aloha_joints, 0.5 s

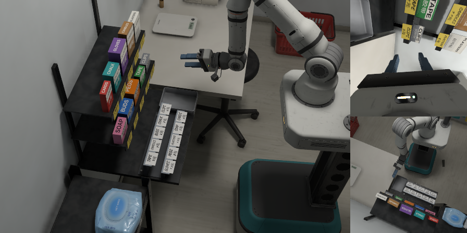R joints 23 48 138 -13 -82 70, 568 -167 206, 95 -18 -25, 29 27 92, 53. Torso joints 585. Camera 487 1201 1446, 6 -65 -76, -100 -9 0
[0.408, 0.844, 2.404, -0.218, -1.427, 1.226, 0.48, 0.585]

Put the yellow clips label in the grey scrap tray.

[0.389, 1.148, 2.143, -0.283, -1.720, 1.499, 0.45, 0.585]
